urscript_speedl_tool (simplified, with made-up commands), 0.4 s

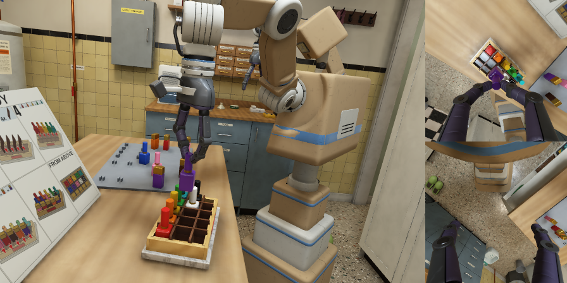R 190 83 1222, 0 100 0, -68 0 -73, 126, tips 0 -74 146, 0 74 147. L -26 174 508, 0 100 1, -63 -1 77, 10, tips 0 14 146, 0 -12 146. Base. Camera 1223, 3 27 96, 99 -10 0

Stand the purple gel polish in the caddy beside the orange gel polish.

right: speedl(in_tool([0.000, 0.000, 0.000, 0.00, 0.00, 0.00]), a=5)
right: rq_move(0)
right: set_thumb([0.000, 0.000, 0.000])
right: set_index([0.000, 0.000, 0.000])
left: speedl(in_tool([0.007, -0.028, 0.111, 0.00, -0.01, 0.02]), a=5)
left: rq_move(255)
left: set_thumb([0.000, 0.000, 0.000])
left: set_index([0.000, 0.000, 0.000])
set_base([0.000, 0.000, 0.000])
